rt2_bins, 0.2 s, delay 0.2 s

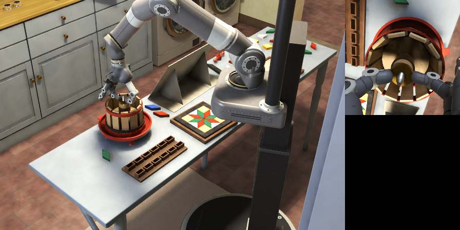R 583 -16 957, -9 9 -99, 93 -34 -12, 31, tips 0 -29 158, 30 108 170, 0 26 160, -30 100 175. Base. Camera -70 1643 2147, 20 -79 -58, -97 -25 1

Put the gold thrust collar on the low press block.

0 128 128 129 128 128 128 201 128 119 132 128 128 128 128 140 132 128 128 128 128 128 128
